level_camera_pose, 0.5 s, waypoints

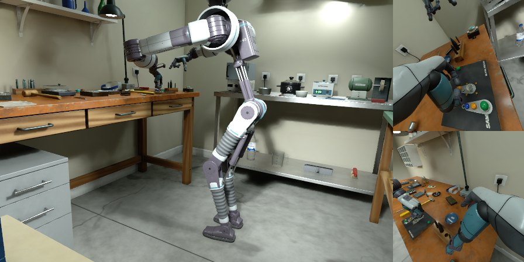R -173 -36 2507, -15 79 -59, -99 -10 12, 84, tips 21 -14 152, 21 127 153, 9 55 93. L -304 134 2188, 1 100 4, -11 4 -99, 0, tips 23 -43 134, 30 -69 137, 9 -56 79. Base. Camera 1069, 1 21 98, 100 -4 0
R457491877485579441401490512084t500500500i500500500m500500500 L424533797501600504489504401000t500500500i500500500m500500500 B500500500

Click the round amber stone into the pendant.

R457491877485579441401490512085i500502499 L425538798501600504490504401000t503485492i500515491m500500501
